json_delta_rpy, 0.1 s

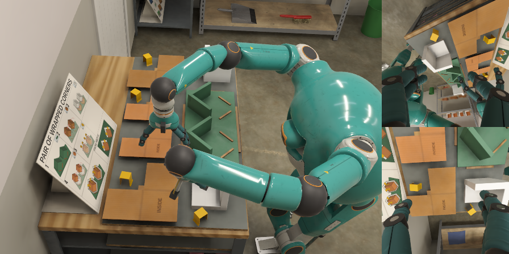R 599 21 222, -2 -3 -100, -98 17 1, 126, tips 0 -75 146, 12 74 147, -12 74 147. L 547 208 285, -19 -47 -86, 82 -55 12, 79, tips 0 53 146, 12 -43 147, -12 -43 147. Base. Camera 687 930 1228, -13 -69 -71, -99 15 4

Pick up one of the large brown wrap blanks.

{"right": {"position": {"x": 0.4, "y": -0.1, "z": -18.7}}, "left": {"position": {"x": -1.5, "y": 1.7, "z": -0.4}, "rotation": {"roll": -1.5, "pitch": 6.2, "yaw": 5.7}, "grip": 0.49, "thumb": {"thumb_x": 0.0, "thumb_y": -2.7, "thumb_z": 0.0}, "index": {"index_x": 0.0, "index_y": 3.4, "index_z": 0.0}, "middle": {"middle_x": 0.0, "middle_y": 3.4, "middle_z": 0.0}}}
